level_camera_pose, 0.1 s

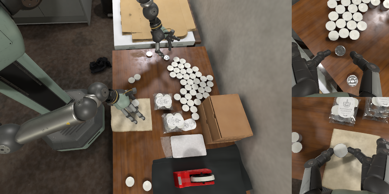R -29 720 283, 55 82 16, 30 -2 -95, 34, tips 0 -26 145, 23 93 137, 0 26 147, -23 93 137. L 144 712 601, 43 84 -33, -63 2 -78, 50, tips 0 35 145, 23 -103 129, 0 -33 147, -23 -98 133. Camera 1519, 4 92 40, 100 -4 0
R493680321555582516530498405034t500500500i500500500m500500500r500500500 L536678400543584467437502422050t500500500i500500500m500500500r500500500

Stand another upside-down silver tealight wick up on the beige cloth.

R493680321555582516530498405019t500503499m500495499 L536678400543584467437502422051r500496496
